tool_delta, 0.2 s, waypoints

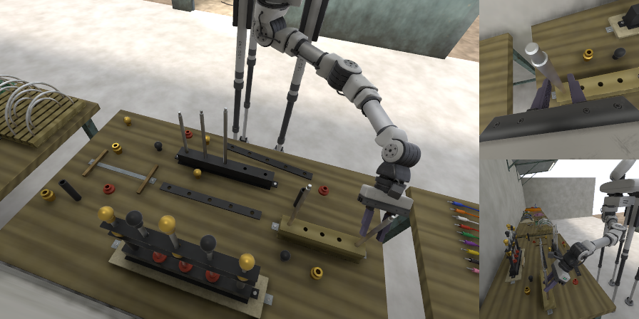R 386 596 236, -22 71 -67, -95 0 30, 33. Base. Camera 1556, 4 78 62, 100 -5 0

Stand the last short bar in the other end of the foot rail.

R499500502501501499467 B500500500
